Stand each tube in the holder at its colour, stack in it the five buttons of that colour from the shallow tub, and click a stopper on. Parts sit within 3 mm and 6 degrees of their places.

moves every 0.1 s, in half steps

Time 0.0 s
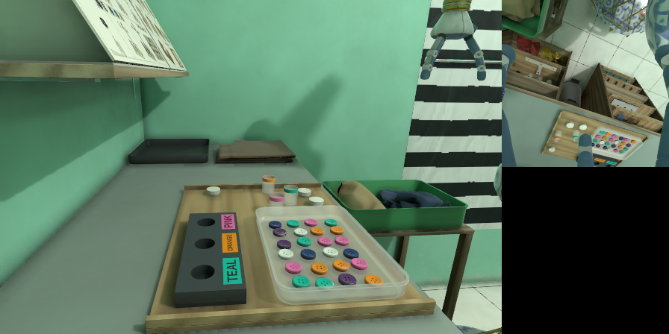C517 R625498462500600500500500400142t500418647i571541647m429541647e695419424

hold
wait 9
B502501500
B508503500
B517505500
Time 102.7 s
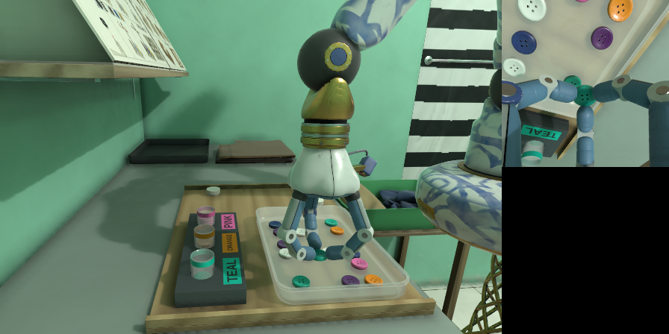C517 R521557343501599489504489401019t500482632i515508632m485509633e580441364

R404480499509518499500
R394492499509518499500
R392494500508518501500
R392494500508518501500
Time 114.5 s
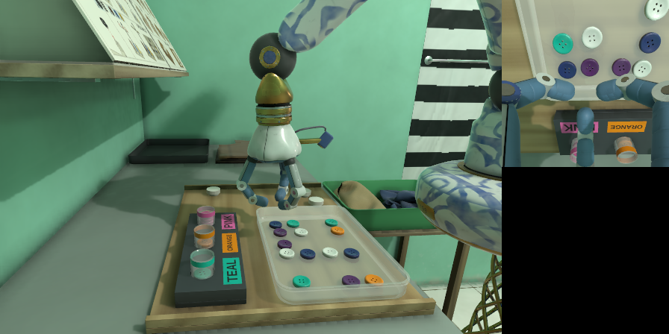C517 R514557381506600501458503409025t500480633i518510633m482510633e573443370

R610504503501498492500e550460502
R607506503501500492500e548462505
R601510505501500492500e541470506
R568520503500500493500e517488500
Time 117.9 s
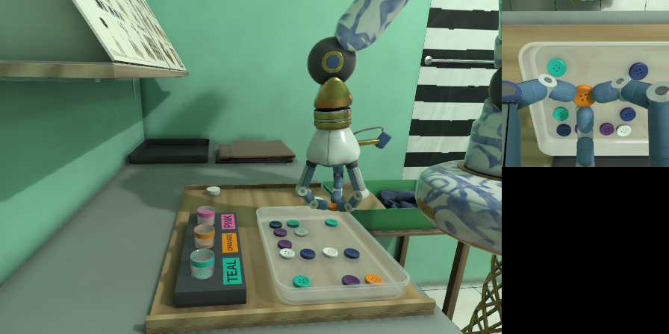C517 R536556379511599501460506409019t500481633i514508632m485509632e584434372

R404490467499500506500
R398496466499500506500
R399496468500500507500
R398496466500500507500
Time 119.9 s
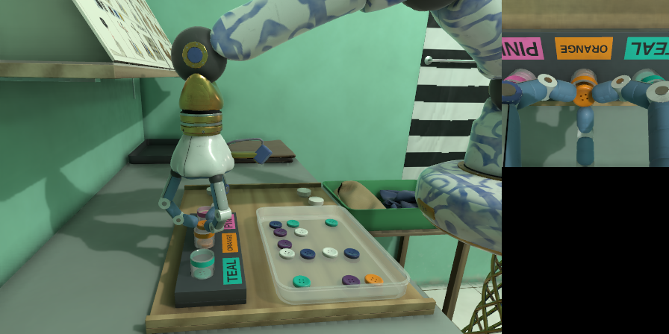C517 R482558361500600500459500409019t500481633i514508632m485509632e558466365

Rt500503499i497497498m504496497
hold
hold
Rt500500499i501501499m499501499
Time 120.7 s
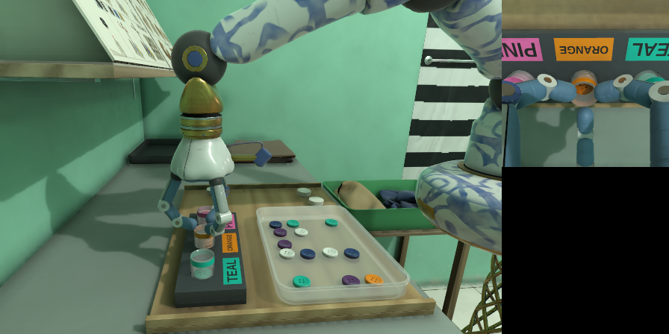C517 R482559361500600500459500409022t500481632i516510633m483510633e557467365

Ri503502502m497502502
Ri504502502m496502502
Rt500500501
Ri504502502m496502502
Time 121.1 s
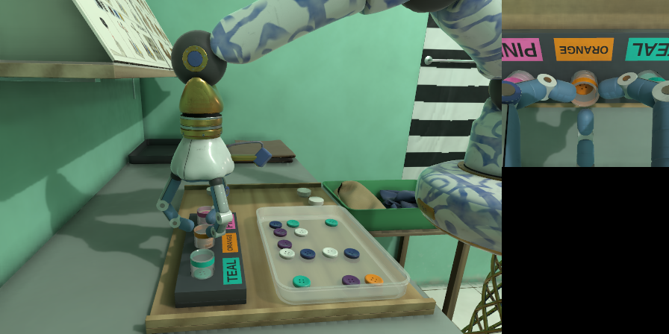C517 R482559361500600500459500409028t500481632i520512635m479512635e557467365

Ri504502502m496502502
hold
Ri504502502m497502502
R501498502t500499500i495497496m507496497
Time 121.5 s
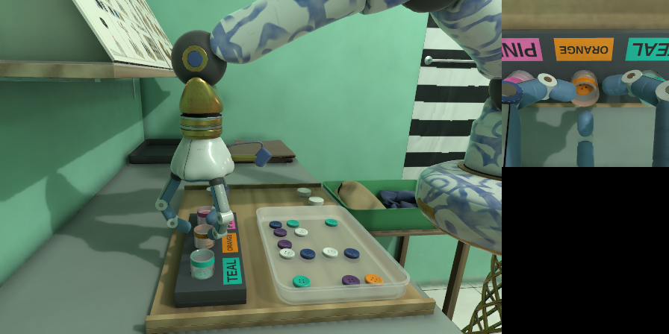C517 R482559361500600500459500409034t500481633i524514637m475514637e557467365

R508488504501500502500m507496496
R520476511501498502500
R544480525504496502500i497498498
R569496539505494504500
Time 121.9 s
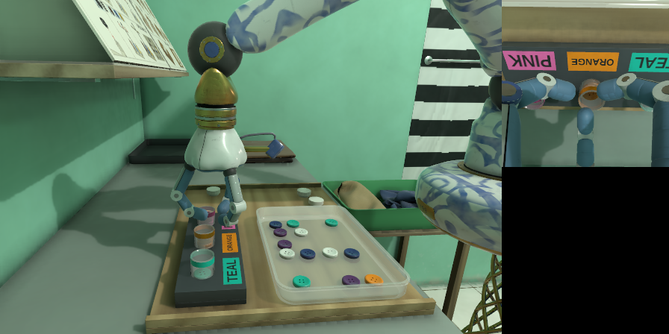C517 R488556365499600502461501408025t500480633i518510633m482511633e561460365

R584504546506494505500
R588504548508494504500e557438497
R587504551508494504500e553446499
R587506551508494504500
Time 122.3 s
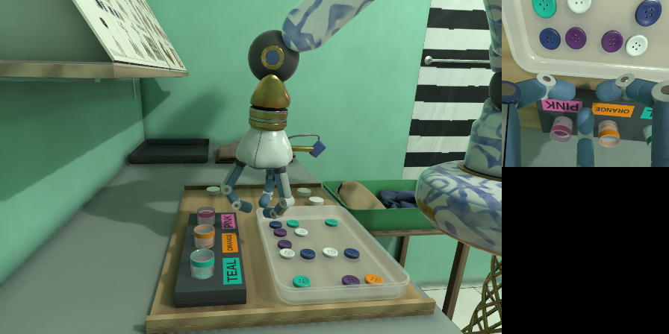C517 R506557375494600506465503406024t500480633i518510633m482510633e573446365

R583508549507494503500
R577510544507494503500
R552520529
R528526515504498502500
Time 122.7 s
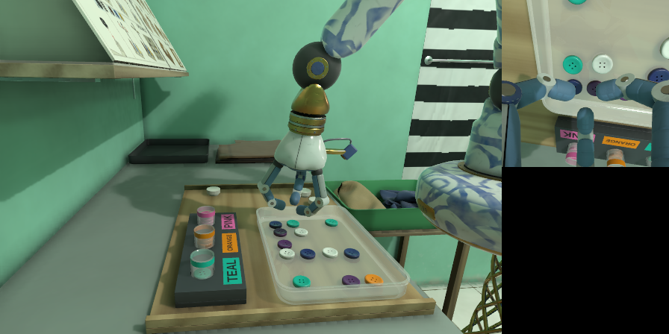C517 R519560383491599509468506405024t500480633i518510633m482510633e580439368

R506520505503500500500
R501508502
hold
hold
hold
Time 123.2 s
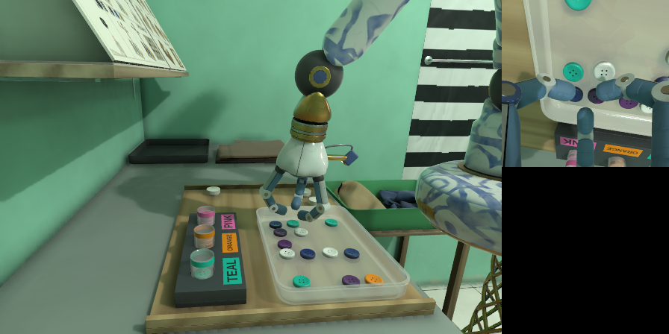C517 R520562383491599510468507405024t500480633i518510633m482510633e579439368

R500512500
R501526502
R500534500
R500530500
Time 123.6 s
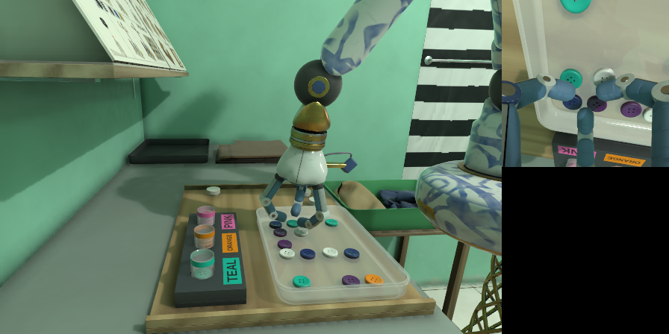C517 R520566384491599510468507405024t500480633i518510633m482510633e577442367

R500520500
R500510500
R499504496
R499504491
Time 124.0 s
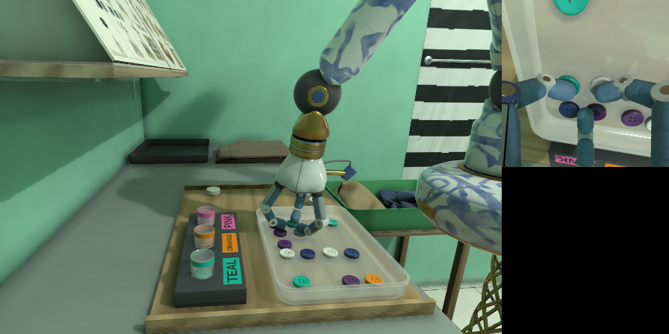C517 R520569383491599510468507405023t500480633i516509631m482510633e575443367

R498502490i502502503
R498502490
R497500492i503503504
R498498497i504503504
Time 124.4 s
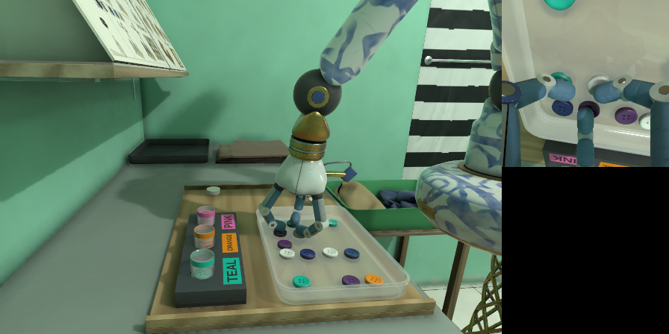C517 R519569381491599510468507405023t500480633i515509631m482510633e575443366

R500492500
R500488500i504503503
R500490500i503502502
Ri500500499
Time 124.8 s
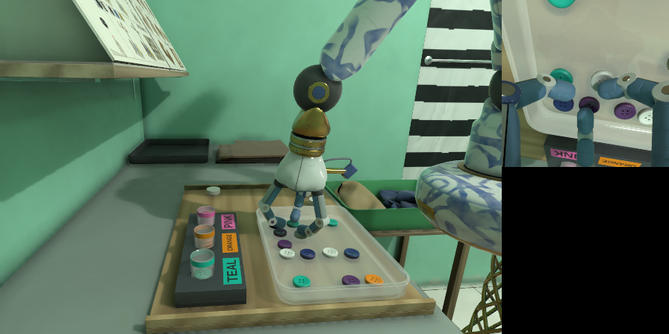C517 R519567381491599510468507405026t500480633i519511634m482510633e576443366

Ri499499498
Ri498499498
R500498500i499499499
R500488500499506498500
R500478500496514498500
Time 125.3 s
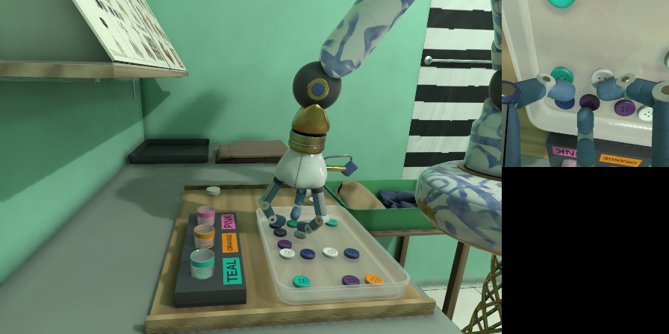C517 R519566381492599510466506406025t500480633i518510633m482510633e577442366

R499478506494526499500e508494497
R502484513493536497500
R504490517492540496500
R505494518492540496500
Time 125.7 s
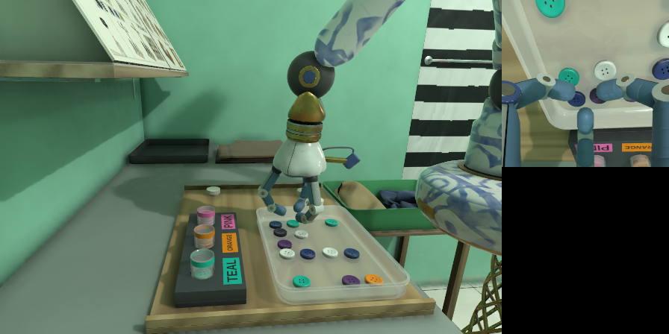C517 R520562383496600506443503418025t500480633i518510633m482510633e578441367

R505496521492540496500
R505498521492540496500
R503500518492536496500
R503502515493532497500
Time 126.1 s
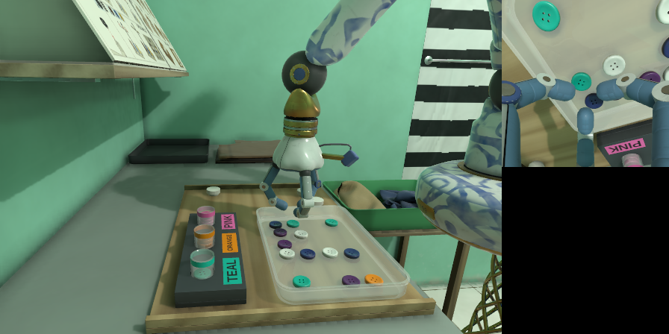C517 R521562387500600501423500436025t500480633i518510633m482510633e576441369

R501502509496520498500
R502500503499510498500
R501500502
hold
hold
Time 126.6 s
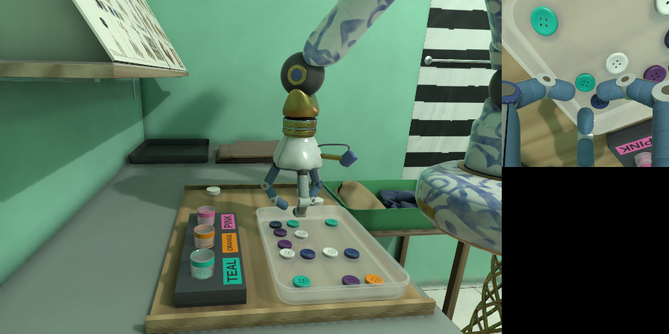C517 R521563388500600500419500442025t500480633i518510633m482510633e575442370

hold
R499518498
R499534498
R499538498e481522494
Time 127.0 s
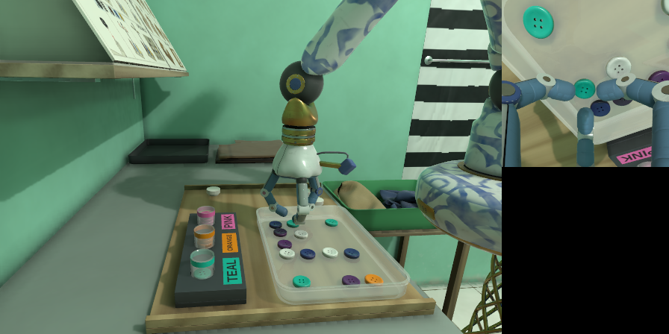C517 R521567388501600500419501442025t500480633i518510633m482510633e573444370

R500530500e484518494
R502518499e492510499
Re497502502
hold
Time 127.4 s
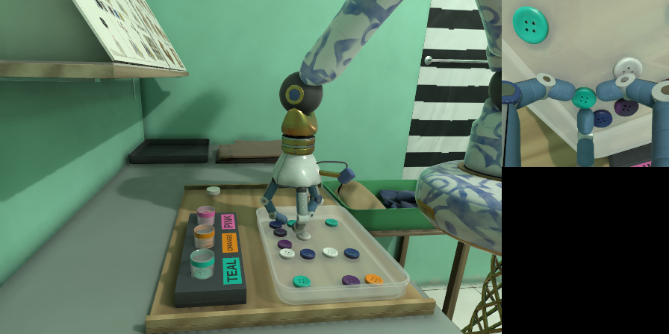C517 R521570388501600500419501442024t500480633i518510632m482510633e571446369

hold
hold
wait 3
Rt500505500i496498500m504497500
hold
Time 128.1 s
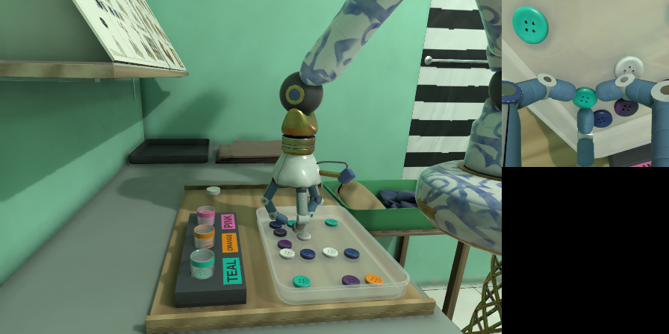C517 R521570388500600500419501442021t500482633i516510633m483510633e571446369

Rm504497500
Rt500500499i499499499m502499499
Rt500502497i496497497m505498496
Rt500503497i495497496m505497496
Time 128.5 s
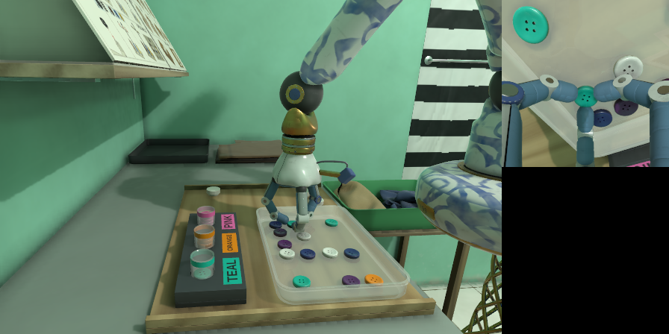C517 R521570388500600500419500442019t500483632i516509632m485509632e571446369

R500496500
R500488500
R500470500t500502499i496499498m503498498
R500450500i497499499m502499499
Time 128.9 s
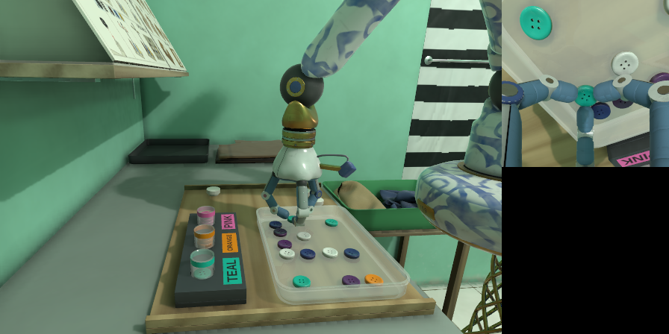C517 R521566388500600500419500442019t500483632i515509632m485509632e573444369

R489440488
R471440466e525488483
R453454443500500500500i497498498m503498498e508508470
R438476426m504498498e491528462
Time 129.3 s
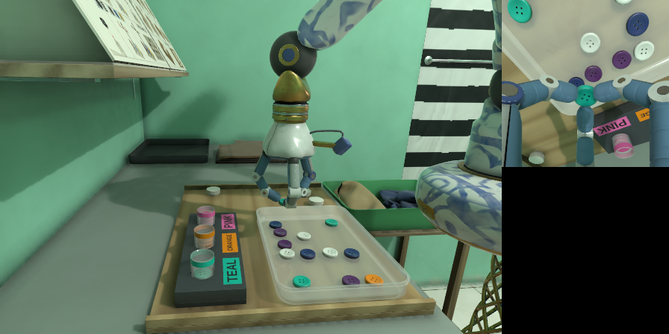C517 R514555379500600500419500442019t500483632i515509632m484509632e577442366

R429492416t500503498i496498497
R427496410t500502499
R427496410t500503498
R426496413
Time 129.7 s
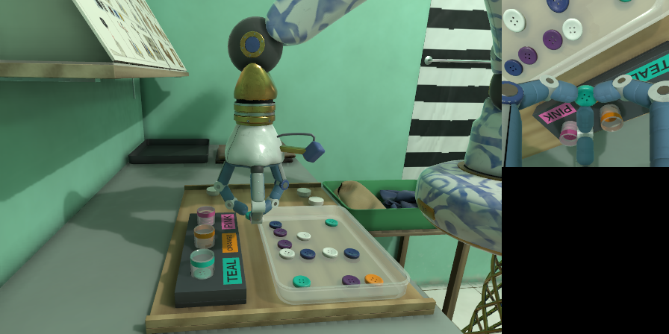C517 R499554361501600500419501442019t500483632i515509632m484509632e571452359

R426496413
R426496413
R439504428
R459516453
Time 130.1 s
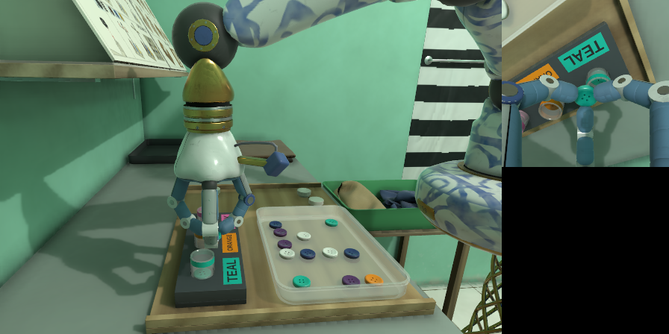C517 R486554345501600501419501441019t500483632i515509632m484509633e563466356

R478518476
R490510490
Rt500501499i498498498m503498498
hold
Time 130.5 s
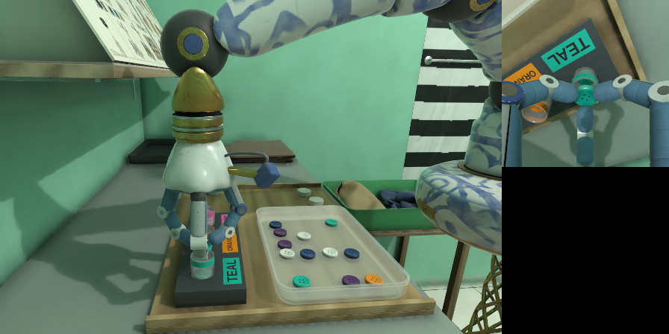C517 R484556342501600500419500441019t500483632i515509632m484509632e561471356

hold
R500500500m503499498
hold
R498506501
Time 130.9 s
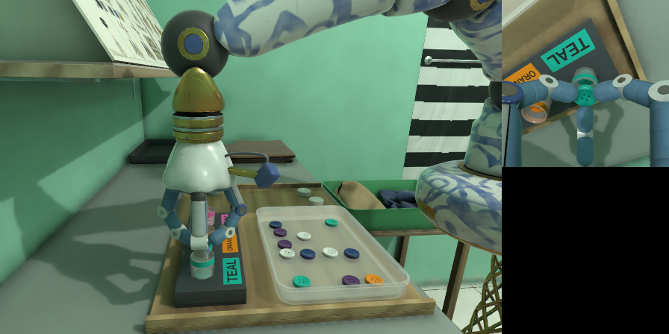C517 R484556342500600500419500441019t500483632i516508632m485509632e561471356

R500510503
R500512503
R501512502
R500508500
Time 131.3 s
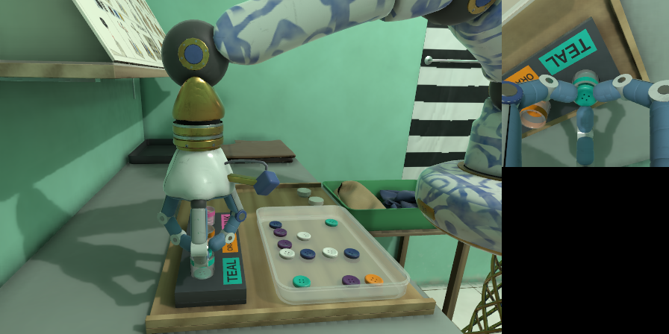C517 R484559343500600500419500442019t500483632i516508632m485509632e560472356

hold
hold
hold
Rt501500500i502501499m498501499
hold
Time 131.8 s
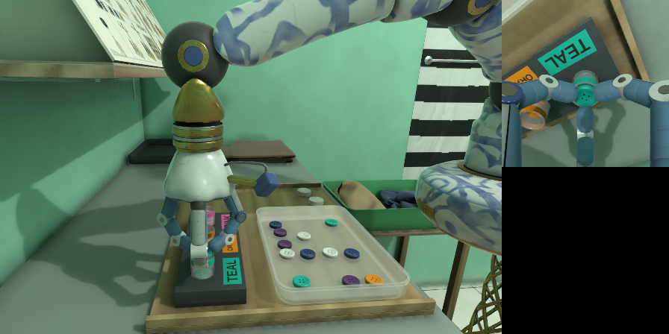C517 R484559343500600500419500441019t500483632i516508631m484509631e560472356

Ri503503502m497502502
Ri503503502m497502502
Ri503502502m497502502
Ri503502502m497502502
Ri503502502m497502502
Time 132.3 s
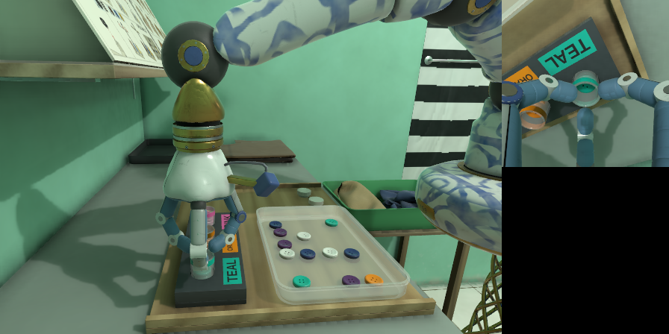C517 R484559343500600500419500441026t500482632i520511633m481511633e560472356

Ri503502502m497502502
Ri503502502m496502502
Ri504502502
Rm496502502
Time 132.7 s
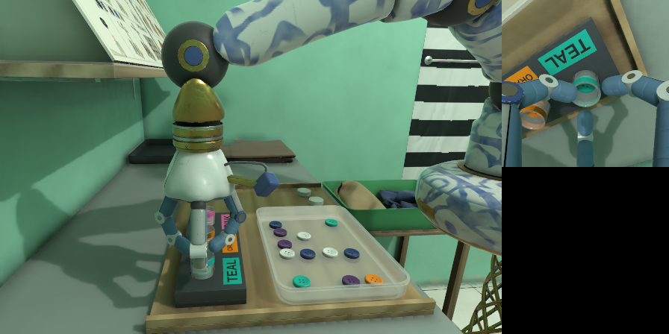C517 R484559343500600500419500441032t500482632i524514636m477513636e560472356

Ri503502501m497502501
R503496500t500497500i493496496m506497496
R513486501503508500500m507496496e515488487
R527476503504518499500e528474480
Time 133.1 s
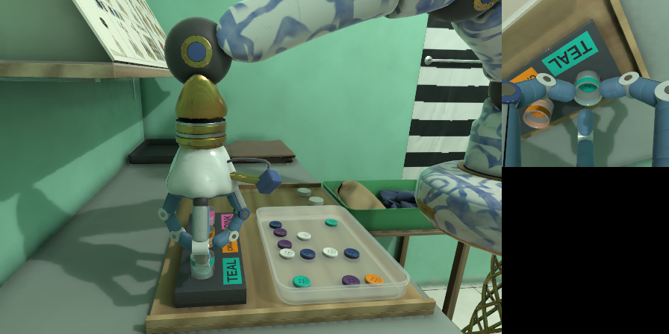C517 R485557343500600501417501445027t500480632i519511633m480511633e561471355

R549482504504530499500e539460472
R567494509506536498500
R577502509508538497500
R577504509508540497500
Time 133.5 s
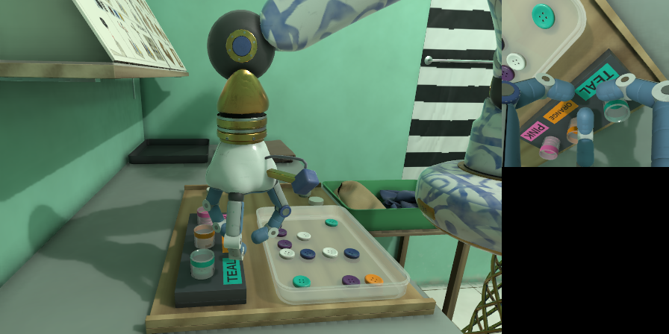C517 R497556344502600504407503464025t500480632i518510632m482510633e571462349

R576504508508540497500
R577504509508540497500
R577506509509540496500e551480472
R573510510509538496500e546488472
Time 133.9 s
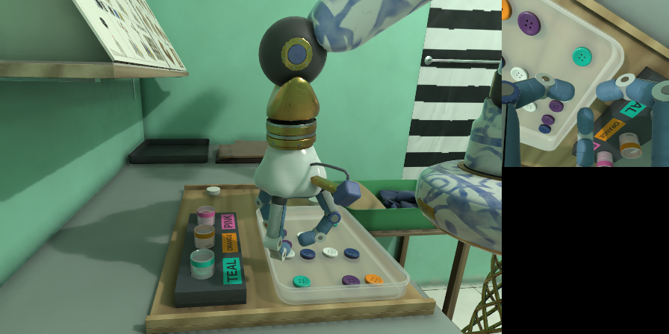C517 R513557347505600508400505493025t500480632i518510632m482510633e582456344

R552520505508532497500
R530528504506524498500
R514524502
R506510501500504500500
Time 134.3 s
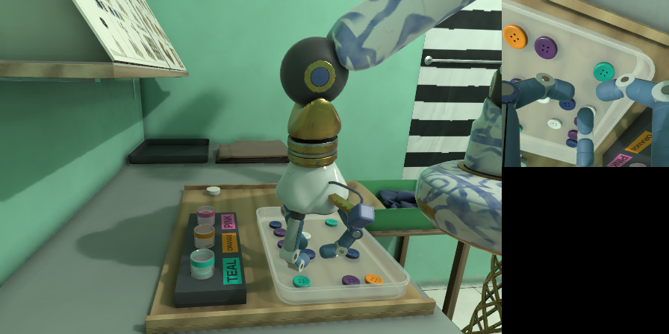C517 R521562348508599511401506511025t500480632i518510632m482510633e586456341

hold
hold
hold
R500514500
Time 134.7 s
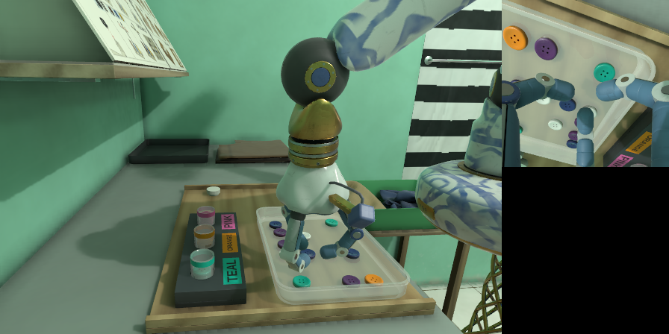C517 R521562348507599511401506511025t500480632i518510632m482510633e586456341

R498528501
R498534501
R499530498500500500500
R500520500
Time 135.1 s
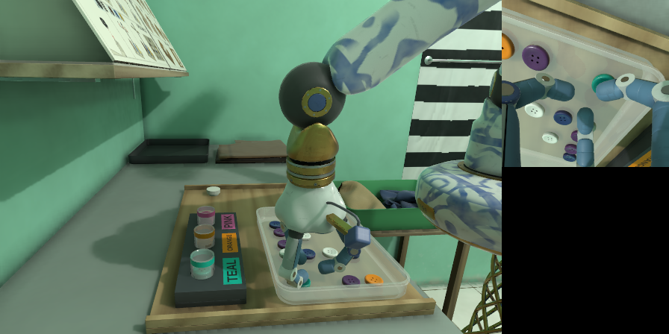C517 R521568348508599511401506511025t500480632i518510632m482510633e583460340

R500510500
R503506505
R507504510i502501502
R508502511i503502503
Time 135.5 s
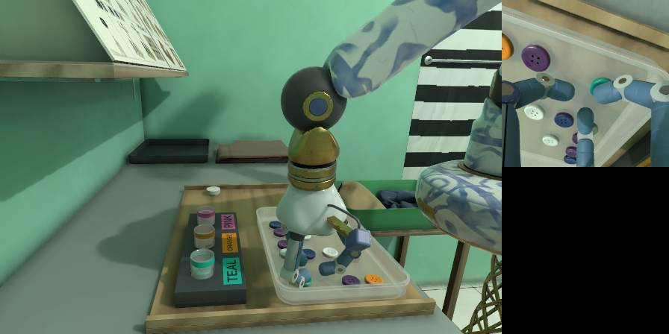C517 R522569349507599511401506511023t500480632i515509630m482510633e583460340

R508502511i503502504
R506500508i504502504
R503498505i504502504
R501494502i504502504
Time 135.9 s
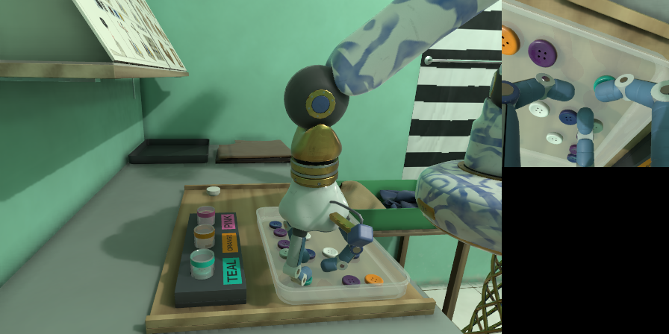C517 R523569350507599511401506511025t500480632i517510632m482510633e584458341

R501490502i503502504
R501490502
Ri500501500
Ri498499498
hold
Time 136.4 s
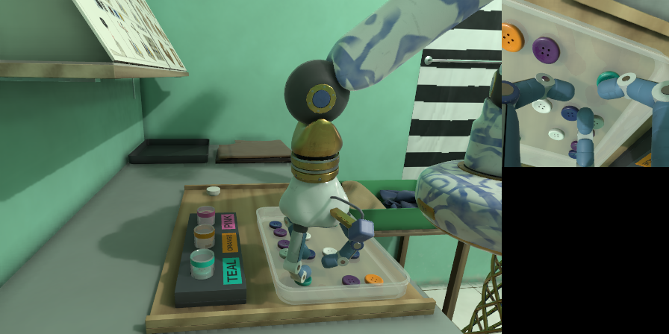C517 R523567350508599511401506511026t500479632i519511634m482510633e584458341

R500496500i499499498
R499486498495500503500
R498474497490500507500
R493474490485500513500e515466518
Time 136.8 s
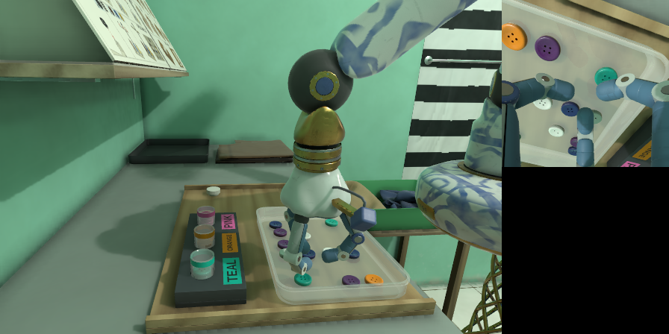C517 R522564349504600506401503511025t500479632i518510633m482510633e585455343

R487480482478500518500e513464522
R485490479477500519500
R486496483482500515500
R490500490488500511500
